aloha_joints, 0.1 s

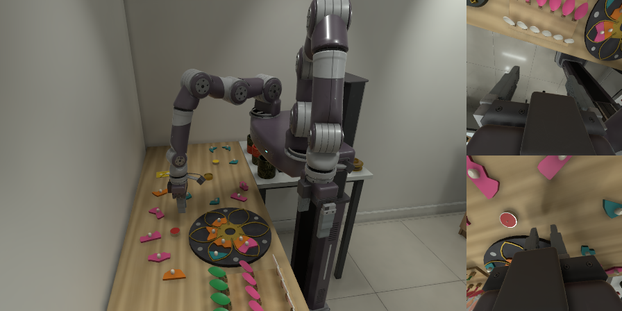R joints -20 85 -24 105 5 14 27, 444 -43 863, -1 2 -100, -20 -98 -1, 26. L joints 70 -10 43 122 0 25 -70, 141 407 1097, 0 0 -100, 0 -100 0, 94. Torso joints 858. Base. Camera 484 931 1574, -22 -87 -45, -97 25 0
[1.216, -0.182, 0.756, 2.135, 0.001, 0.432, -1.217, 1.00, -0.351, 1.478, -0.412, 1.838, 0.086, 0.243, 0.473, 0.27, 0.858, 0.000, 0.000, 0.000]

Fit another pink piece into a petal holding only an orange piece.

[1.218, -0.172, 0.756, 2.129, 0.000, 0.431, -1.217, 1.00, -0.254, 1.552, -0.451, 1.643, 0.002, 0.399, 0.171, 0.27, 0.859, 0.000, 0.000, 0.000]
